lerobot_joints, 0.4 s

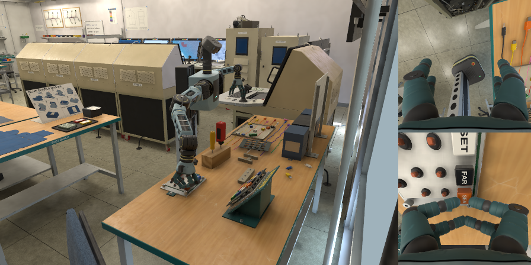R joints 97 106 -121 49 -85 63 141, 132 -811 29, -6 -19 -98, 96 -28 0, 11, tips 19 -14 109, 19 14 109, -19 5 108, -19 -4 108. L joints 100 133 -83 136 -85 105 -27, 201 468 198, 0 1 -100, 86 -50 0, 112, tips 19 66 131, 19 -66 131, -19 -66 131, -19 66 131. Torso joints 654. Base. Camera 485 -1834 703, -25 91 -35, 97 26 -1
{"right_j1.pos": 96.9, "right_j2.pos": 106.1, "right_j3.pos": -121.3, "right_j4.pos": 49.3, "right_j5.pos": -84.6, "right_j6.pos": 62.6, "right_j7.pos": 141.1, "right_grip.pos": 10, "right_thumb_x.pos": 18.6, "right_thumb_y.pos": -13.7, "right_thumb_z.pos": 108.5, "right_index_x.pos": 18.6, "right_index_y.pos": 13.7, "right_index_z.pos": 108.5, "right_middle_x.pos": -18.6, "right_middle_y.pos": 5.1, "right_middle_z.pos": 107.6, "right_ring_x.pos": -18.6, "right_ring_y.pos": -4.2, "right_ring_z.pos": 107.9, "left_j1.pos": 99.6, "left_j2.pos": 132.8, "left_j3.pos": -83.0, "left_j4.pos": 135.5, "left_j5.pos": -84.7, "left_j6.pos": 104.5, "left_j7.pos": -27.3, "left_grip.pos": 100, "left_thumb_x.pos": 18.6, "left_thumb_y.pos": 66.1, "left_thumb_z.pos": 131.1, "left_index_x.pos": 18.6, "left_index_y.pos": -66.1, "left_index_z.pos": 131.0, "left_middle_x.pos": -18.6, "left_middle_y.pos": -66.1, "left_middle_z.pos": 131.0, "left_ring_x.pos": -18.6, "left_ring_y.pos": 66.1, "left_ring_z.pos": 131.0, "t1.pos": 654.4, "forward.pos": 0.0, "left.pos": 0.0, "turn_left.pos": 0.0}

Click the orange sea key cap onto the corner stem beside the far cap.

{"right_j1.pos": 96.6, "right_j2.pos": 106.3, "right_j3.pos": -120.4, "right_j4.pos": 49.7, "right_j5.pos": -85.2, "right_j6.pos": 62.9, "right_j7.pos": 141.4, "right_grip.pos": 0, "right_thumb_x.pos": 18.6, "right_thumb_y.pos": -13.6, "right_thumb_z.pos": 107.6, "right_index_x.pos": 18.6, "right_index_y.pos": 13.7, "right_index_z.pos": 107.7, "right_middle_x.pos": -18.6, "right_middle_y.pos": 4.1, "right_middle_z.pos": 107.6, "right_ring_x.pos": -18.6, "right_ring_y.pos": -5.2, "right_ring_z.pos": 107.9, "left_j1.pos": 99.6, "left_j2.pos": 132.9, "left_j3.pos": -83.2, "left_j4.pos": 135.4, "left_j5.pos": -84.9, "left_j6.pos": 104.4, "left_j7.pos": -27.5, "left_grip.pos": 100, "left_thumb_x.pos": 18.6, "left_thumb_y.pos": 66.1, "left_thumb_z.pos": 131.0, "left_index_x.pos": 18.6, "left_index_y.pos": -66.1, "left_index_z.pos": 131.0, "left_middle_x.pos": -18.6, "left_middle_y.pos": -66.1, "left_middle_z.pos": 131.0, "left_ring_x.pos": -18.6, "left_ring_y.pos": 66.1, "left_ring_z.pos": 131.0, "t1.pos": 655.1, "forward.pos": 0.0, "left.pos": -0.1, "turn_left.pos": 0.0}
